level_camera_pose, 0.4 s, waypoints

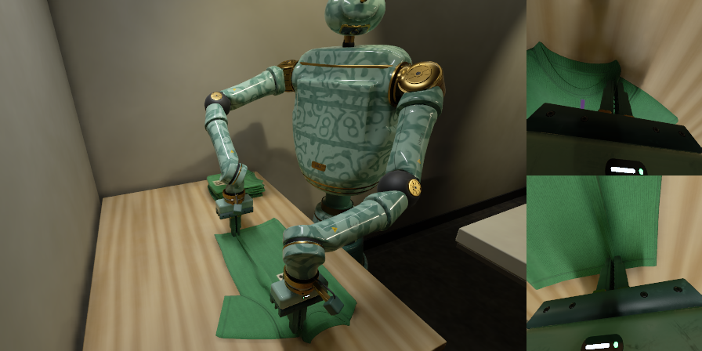R -91 545 780, 0 100 -1, -90 -1 -43, 4. L 73 545 433, -2 100 0, -91 -2 -42, 4. Base. Camera 560, 0 40 92, 100 0 0
R477636445500600499410499457004 L518636358498600500409498458004 B500500500

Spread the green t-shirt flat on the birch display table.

R478636445500600499410499457000 L519636358499600500409499458000
